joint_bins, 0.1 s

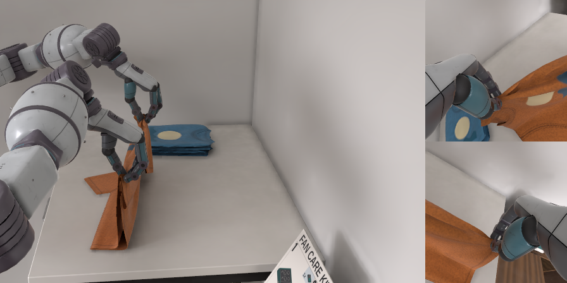R joints 136 42 -78 123 -112 100 -95, 677 -76 198, 1 0 -100, 99 -14 1, 0, tips 22 53 150, 29 71 154, 6 67 152. L joints 131 68 -74 115 76 -79 39, 728 313 197, 0 0 -100, -99 14 0, 0, tips 23 -53 151, 28 -74 154, 6 -70 153. Torso joints 269. Base. Camera 701 -1261 775, 14 91 -39, 99 -14 3

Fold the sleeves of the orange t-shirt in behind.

129 128 128 128 129 128 129 0 128 128 128 128 128 128 128 128 128 128 128 128 129 129 127 128 0 128 128 128 128 128 128 128 128 128 127 128 128 128
